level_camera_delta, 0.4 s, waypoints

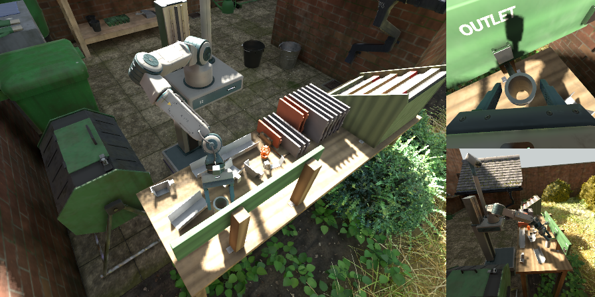R -3 792 421, 14 73 -67, -98 0 -21, 75. Base. Camera 965, 1 75 66, 100 -1 0

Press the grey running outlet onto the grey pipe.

R496455528500503500500 B500500500
